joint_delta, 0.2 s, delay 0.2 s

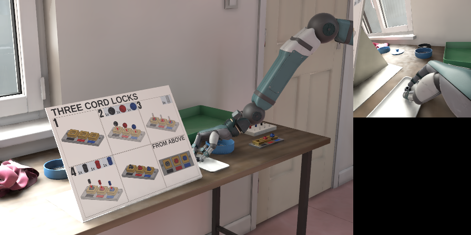R joints -19 70 78 -25 61, 755 273 17, 31 66 -68, 90 -43 0, 6, tips 15 32 125, 16 61 126, 7 44 72. Torso joints 605. Base. Camera 551 1752 563, 18 -95 -27, -98 -18 0

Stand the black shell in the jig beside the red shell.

R513391623488316497t500502500i501498499m500500500 B500500500
